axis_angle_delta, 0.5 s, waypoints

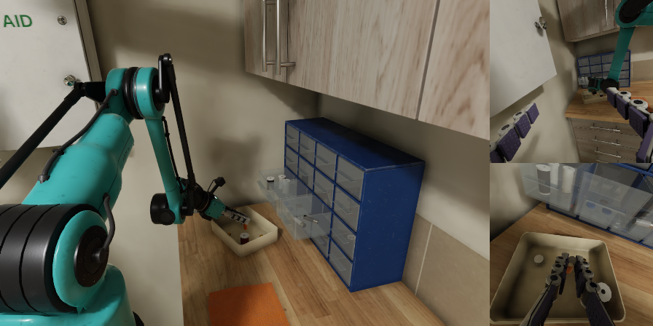R 578 -526 76, 17 -78 -61, -98 -22 1, 12. L 507 86 380, 35 -93 -7, -93 -35 2, 116. Camera -278 -336 625, 91 -21 -37, -24 -97 -3

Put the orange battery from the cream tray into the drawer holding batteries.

right position: -6.0 -5.9 15.5; rotation: 0.34 -0.01 -0.94 6.7; gripper: 0.0
left position: 0.0 0.0 0.0; rotation: 0.14 -0.98 0.17 0.1
